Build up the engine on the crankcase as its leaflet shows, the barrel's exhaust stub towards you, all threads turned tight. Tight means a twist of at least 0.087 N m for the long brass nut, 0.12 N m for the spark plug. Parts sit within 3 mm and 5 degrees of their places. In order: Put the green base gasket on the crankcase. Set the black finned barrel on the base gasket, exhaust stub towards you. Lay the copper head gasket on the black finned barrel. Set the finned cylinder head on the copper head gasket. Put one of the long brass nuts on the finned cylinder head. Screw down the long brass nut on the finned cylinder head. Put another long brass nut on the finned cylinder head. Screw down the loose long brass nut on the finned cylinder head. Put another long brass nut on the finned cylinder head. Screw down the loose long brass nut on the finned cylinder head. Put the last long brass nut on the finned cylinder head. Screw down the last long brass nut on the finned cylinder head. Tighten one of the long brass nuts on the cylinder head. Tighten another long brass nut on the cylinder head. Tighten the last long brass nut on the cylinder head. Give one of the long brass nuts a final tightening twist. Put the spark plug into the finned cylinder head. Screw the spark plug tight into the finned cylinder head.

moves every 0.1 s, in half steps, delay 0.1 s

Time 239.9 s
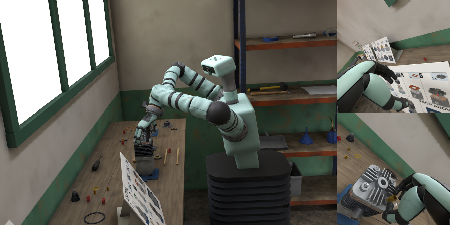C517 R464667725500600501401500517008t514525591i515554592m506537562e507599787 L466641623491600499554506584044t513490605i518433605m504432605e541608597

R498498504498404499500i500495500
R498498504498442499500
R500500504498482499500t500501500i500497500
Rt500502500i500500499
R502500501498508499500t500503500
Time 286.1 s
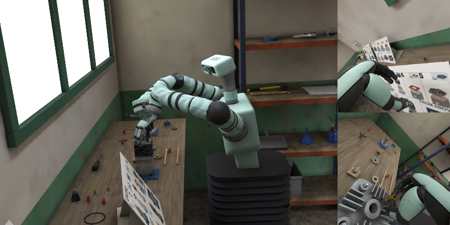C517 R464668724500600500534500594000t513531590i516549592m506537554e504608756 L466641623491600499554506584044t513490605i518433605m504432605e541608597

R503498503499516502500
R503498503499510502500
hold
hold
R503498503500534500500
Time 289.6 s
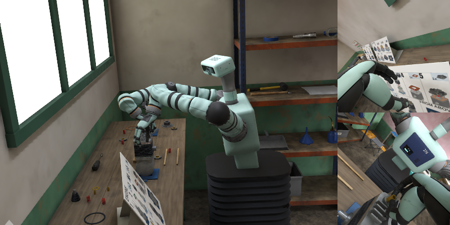C517 R464668724501600500600499493000t513531590i516549591m506538553e494623770 L465641622492600499554506584044t513490605i518433605m504432605e541608597

hold
hold
R508498508499504502500
R508498508499508502500
R508498508500508500500
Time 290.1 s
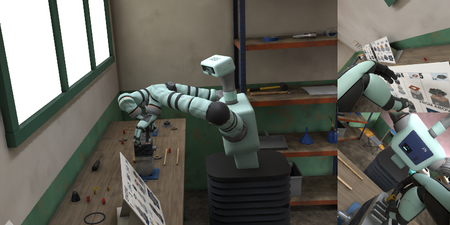C517 R464668724500600500599500489000t513531590i516548591m506538553e494623772 L465641622492600499554506584044t513490605i518433605m504432605e541608597

R508498508500508500500
R508498506499508502500
R508498506497508501500
R508498506498508499500
R508498506500508500500
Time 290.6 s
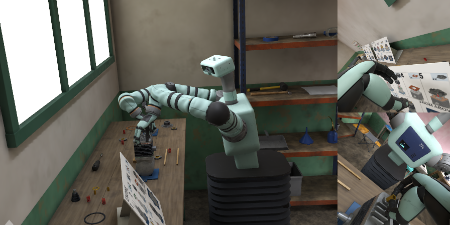C517 R463668724500600500598500482000t513531590i516548591m506538553e494624774 L465641623492600499554506584044t513490605i518433605m504432605e541608597

R508498506499508502500
R508498506499506502500
hold
hold
R508498506499506502500
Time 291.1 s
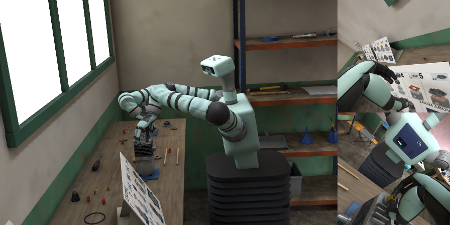C517 R463668724501600500597500477000t513531590i516548591m506538553e494625776 L465641622492600499554506584044t513490605i518433605m504432605e541608597

R508498506499508502500t509521484i503484490
R510498507500508500500
R508498506500508500500
R508498506499508502500
R509498508499508502500
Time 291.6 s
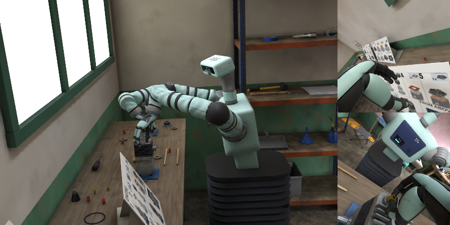C517 R463668724501600501596499471000t514530590i516548591m506538553e493625777 L465642622492600499554506584044t513490605i518433605m504432605e541608597

R508498508498508499500
R508498508497508501500
R509498508499508502500
R508498508500506500500
R508498508500504500500
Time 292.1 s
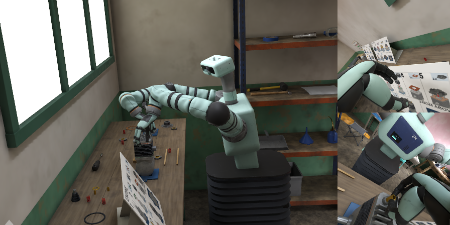C517 R463668724500600500593500464000t514530590i515548592m506538553e493626780 L465642622492600499554506584044t513490605i518433605m504432605e541608597

hold
hold
R509498508499504502500
R509498508499508502500
R509498508499508502500
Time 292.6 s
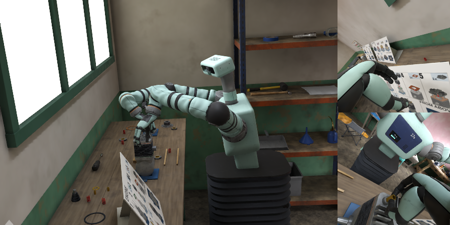C517 R463668724501600500593500462000t514530590i515548592m506538553e493626780 L465642622492600499554506584044t513490605i518433605m504432605e541608597

R509498508499508502500
R509498508500508500500
R509498508500508500500
R509498508499508502500
R509498508499508502500
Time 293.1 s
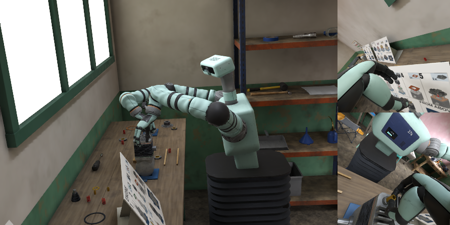C517 R463668724501600501590500456000t514530590i515548592m506538553e493627783 L465642622492600499554506584044t513490605i518433605m504432605e541608597

R509498508499508502500
R509498508499506502500i503485491
R509498508499504502500
hold
hold
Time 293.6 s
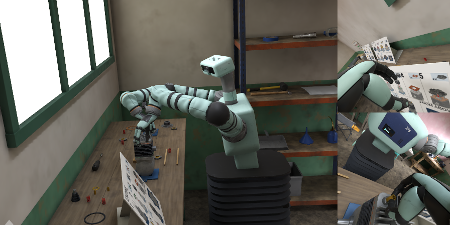C517 R463668724500600500587500451000t514530590i515548592m506538553e493628785 L465642622492600499554506584044t513490605i518433605m504432605e541608597

R509498508500504500500
R509498508500508500500
R511498509499508502500
R511498509499508502500
R509498508498508499500t504520487i504483487
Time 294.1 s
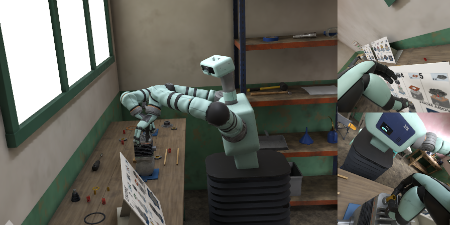C517 R463668724500600500585500447000t514530591i515548592m506538553e493628786 L465642622492600499554506584044t513490605i518433605m504432605e541608597

R509498508497508501500
R509498508499508502500
R510498507500506500500
R508498506500506500500
R508498506499508502500
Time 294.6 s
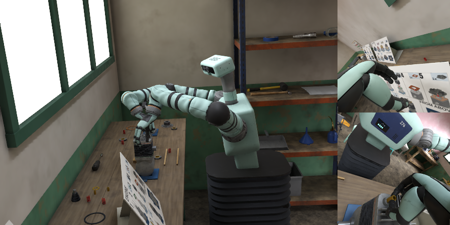C517 R463668724501600500581499441000t512530591i515548592m506538553e493629788 L465641622492600499554506584044t513490605i518433605m504432605e541608597

hold
hold
hold
Rt503511494i502490494
Rt499500500i500499500
Rt500499500i500501500
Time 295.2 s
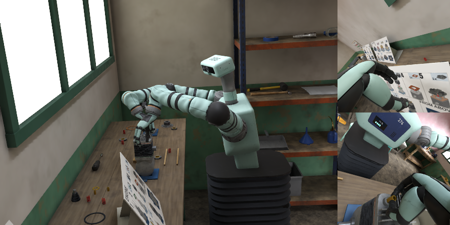C517 R463668724500600500579500438000t512530591i515548592m506538553e494629789 L465641623492600499554506584044t513490605i518433605m504432605e541608597

Rt501498500i500502500
Rt502498500i500503500
R504498502t501498500i499504500
Rt501493501i499507500m500499504
Rt502492501m500499506
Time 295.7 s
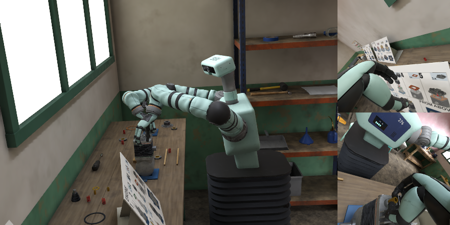C517 R464668725500600500579500438006t512526591i515552592m506537553e494629789 L466641623491600499554506584044t513490605i518433605m504432605e541608597

Rt502495500m500499507
Rt502499499m500500505
Rm500500504
Rt501501499
R504496502
Rt500501500
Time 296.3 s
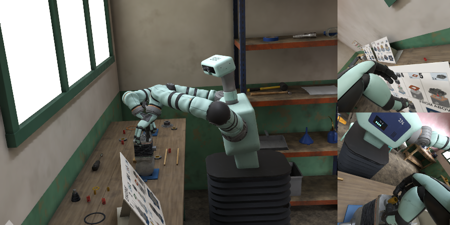C517 R464668725500600500579500439013t514521591i514557592m506536561e494629789 L466641623491600499554506584044t513490605i518433605m504432605e541608597

R504494502
R503494503
R503482503
R504462502
R504456502
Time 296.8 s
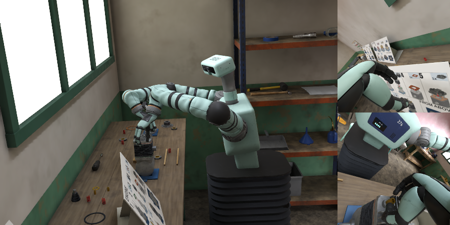C517 R464665725500600500579500439012t514522591i514557592m506536562e494628789 L465641623491600499554506584044t513490605i518433605m504432605e541608597

R504460502
R502472501m500500501
R501488503
R503496503
hold
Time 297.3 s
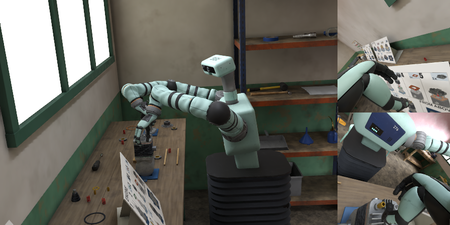C517 R464658725500600500579500439012t514522591i514557592m506536562e495624787 L466641623491600499554506584044t513490605i518433605m504432605e541608597

hold
B501496500
B505484500
B510470500
B514459500
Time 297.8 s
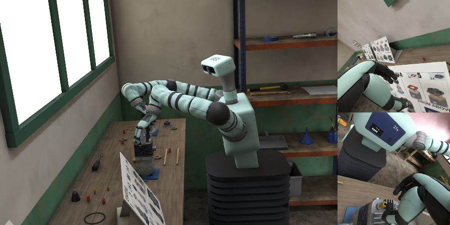C517 R463658727500600501579501439012t514522591i514557592m506536563e494624791 L465642625491600500554505584044t513490605i518433605m504432605e540608601

B515455500
R501498509 B514458500
B510468500
B505484500
hold
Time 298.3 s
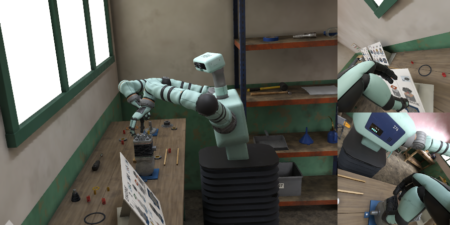C517 R456659753500600499579499439012t514522591i514557592m506536563e488624813 L458641652492600497554507584044t513490605i518433605m504432605e534608622

hold
hold
hold
hold
hold
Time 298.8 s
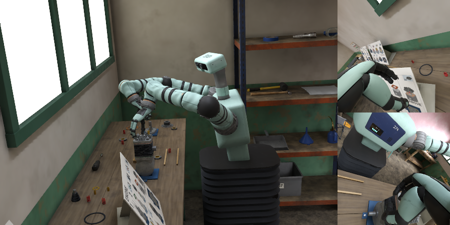C517 R457658750500600500579500439012t514522591i514557592m506536563e488624813 L458641648491600499554506584044t513490605i518433605m504432605e534608623

hold
hold
hold
hold
Lt500501500i499498500m500502500
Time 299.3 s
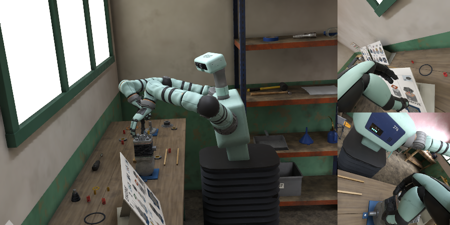C517 R457658750500600500579500439012t514522591i514557592m506536563e488624813 L459641648491600499554506584044t513490605i518433605m504432605e534608623

Lt500506501i498492501m500513494
Lt500514500i497484500m500525481
Lt500518499i496482499m501528465
Lt500516498i496486498m502519465
Lm501508478
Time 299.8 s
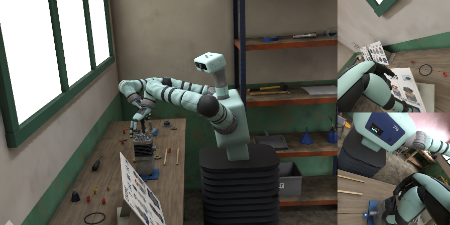C517 R457658751500600500579500439012t514522591i514557592m506536563e488624813 L458641649491600499554506584054t513504605i515416605m504460580e534608623

hold
Lm500500495
hold
hold
R505492513500506500500 L497494507499496502500t500492501i500503501
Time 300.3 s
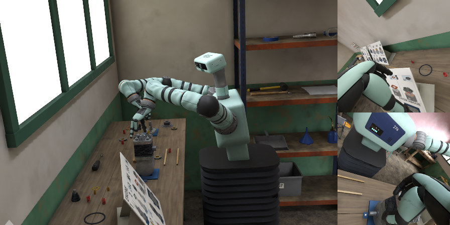C517 R457658751500600500579500439012t514522591i514557592m506536563e488624813 L458641649491600499554506584060t513511603i513412604m505463563e534608623

R507486529500512500500 L487492514499492506500t500489498i500508499
R509476554499520502500 L476492525501488513500t500486493i500512494
R512466575501528503500 L469492532499484522500t500487487i500512489
R515460587501532503500 L468496534499484528500t500490488i500511487
R515458591499532502500 L469504532500484530500t501489492i501510491
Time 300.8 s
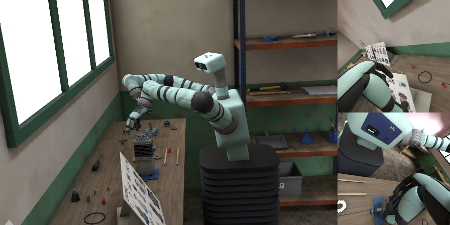C517 R458653764498600500566502425012t514522591i514557592m506536563e491622827 L451640654479598497543512589036t513494596i513427598m505463562e529605627

R515458591500532500500 L465512531500484530500t501490497i501510496
R514456593500532500500 L460522533501484529500t501489499i501510499
R514456593499530502500 L454534537504484521500t500497500i500501500
R514458593502528501500 L450548540505482513500t500495498i501505498m500500498
R514456595502528501500 L450560540508482501500t500501500i501504500m500500501
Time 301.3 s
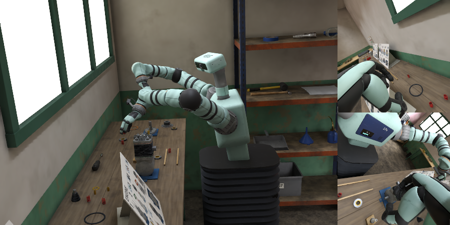C517 R462641790496600500540502408012t514522591i514557592m506536563e506619849 L439647663458590493524519595018t514482591i514439591m505463562e517603635

R514456593499530502500 L451566538511484489500t501500500m500500501
R514456593499530502500 L455572533510486481500t500499501i500502501
R514456593502528501500 L460576528508486475500t500499500i500501500
R515456591502528501500 L464582524509488473500t500493498i501507498m500500498
R515456591499530502500 L467584521509490473500t500499500i500501500m500500499
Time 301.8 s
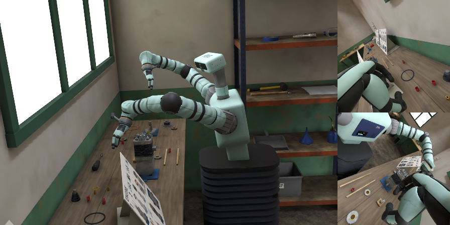C517 R465630816495600501513502401012t514522591i514557592m506536563e522616861 L426668673473596495511509599014t514480591i515443591m505463563e497610650

R515456591499530502500 L471586518508490475500t500497499i500503499
R515456591501530503500 L473588517505490478500t500501501i499497501m500500501
R514456589501532503500 L478590515503490482500
R513458586499532502500 L479590513504490486500
R513460582501532503500 L483588510504492491500
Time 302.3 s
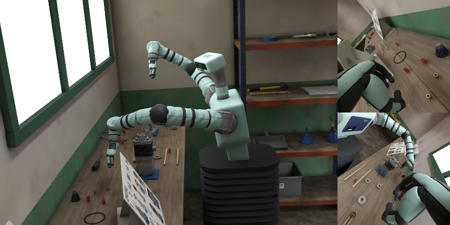C517 R469618843493600501483500402012t514522591i514557592m506536563e533614866 L418694679495600498501502600011t514478590i514444591m505463562e484626665

R512462573501530503500 L486580507503494493500i500499500
R510472552501524503500 L491560505502496496500
R506482531502516501500 L495536502501498498500
R505488513 L498516499
hold
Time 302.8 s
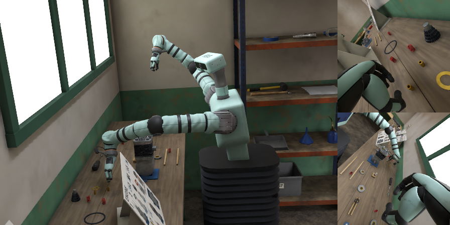C517 R471612858492600502462499408012t514522591i514557592m506536563e536612866 L415711681501600500496500600012t514478590i514443591m505463562e479642675

hold
hold
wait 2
R502496494 L503496497
R501496492 L504496495
hold
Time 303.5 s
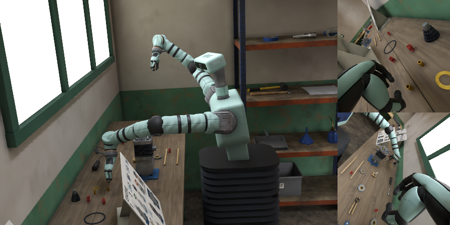C517 R471611858492600503462500408012t514522591i514557592m506536563e536612866 L415711681500600500496500600012t514478590i514443591m505463562e479643675

L502498496
hold
hold
L501506498502502501500
L497518497502506501500
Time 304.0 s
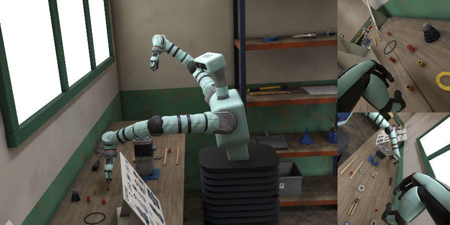C517 R470611858492600503462500408012t514522591i514557592m506536563e536612866 L415712680500600500496500600012t514478590i514443591m505463562e479643675

L492528494499510502500
L490534493499512502500
L495532496502510501500
L499524497
L502516496
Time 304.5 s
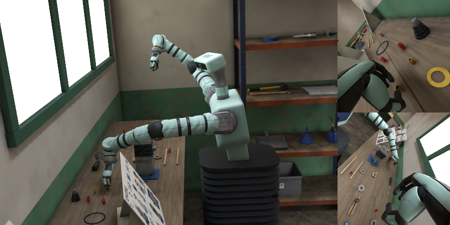C517 R470611858492600503462500408012t514522591i514557592m506536563e536612866 L412720680500600500505500600012t514478590i514443591m505463562e478649676

L503510497
hold
hold
Lt500497500i500502500
Lt500495500i500505500
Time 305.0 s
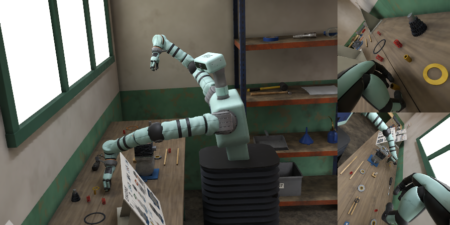C517 R471611858492600503462500408012t514522591i514557592m506536563e536612866 L412723680500600501505499600012t514478591i514443591m505463562e478651677

hold
Li500505500
Li500505500
Lt500499500
Lt500498500i500503500
